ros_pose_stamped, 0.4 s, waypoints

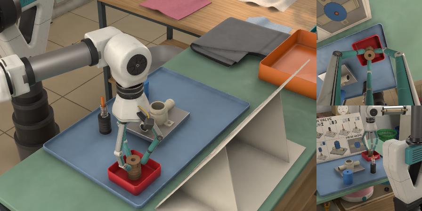R 574 -181 63, 0 0 -100, -83 -56 0, 33, tips 0 -22 199, 20 12 199, -21 12 200. Camera 1081 -842 843, -44 67 -59, 84 54 -1
pose: {position: {x: 0.5741, y: -0.1810, z: 0.0629}, orientation: {x: 0.882, y: -0.472, z: 0.000, w: 0.001}}
gripper: {position: 0.0333}
thumb: {thumb_x: 0.0000, thumb_y: -0.0219, thumb_z: 0.1991}
index: {index_x: 0.0203, index_y: 0.0117, index_z: 0.1994}
middle: {middle_x: -0.0206, middle_y: 0.0120, middle_z: 0.1996}

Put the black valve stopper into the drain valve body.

pose: {position: {x: 0.5634, y: -0.1743, z: 0.1032}, orientation: {x: 0.882, y: -0.472, z: 0.000, w: 0.001}}
gripper: {position: 0.0456}
thumb: {thumb_x: 0.0000, thumb_y: -0.0296, thumb_z: 0.1991}
index: {index_x: 0.0250, index_y: 0.0149, index_z: 0.1994}
middle: {middle_x: -0.0251, middle_y: 0.0142, middle_z: 0.1996}
